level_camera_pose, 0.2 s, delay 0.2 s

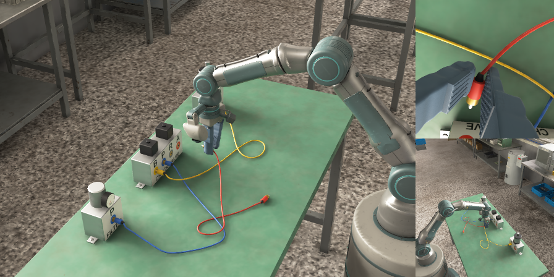R -9 1107 1528, 0 100 -3, -57 -3 -82, 13. Base. Camera 1180, -1 57 82, 100 1 0
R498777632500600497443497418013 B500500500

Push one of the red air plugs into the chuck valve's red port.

R486783640501600499456499410000
